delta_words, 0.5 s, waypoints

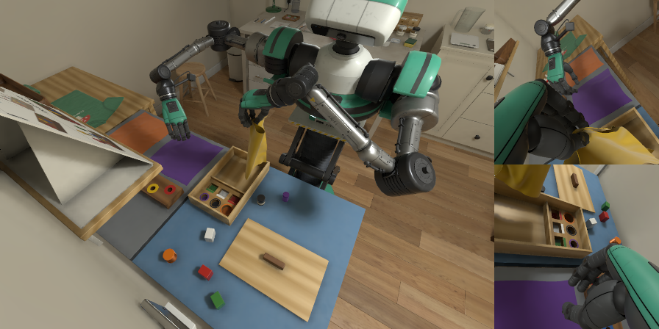R -259 585 647, -1 100 1, 41 1 -91, 21, tips 15 29 125, 21 65 126, 4 65 125, -13 65 122, -28 67 110. L 6 439 541, -15 98 10, 83 18 -53, 0, tips 15 -36 125, 22 -50 125, 4 -48 126, -13 -47 122, -28 -49 109. Base. Camera 1534, -2 77 64, 100 3 0

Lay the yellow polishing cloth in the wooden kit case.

R right 0 close 1t500499500i500500500m500500500r500499500l500500500 L left 8 down 38 away 3 ccw 1t501488497i499507497m500504498r500500500 B500500500
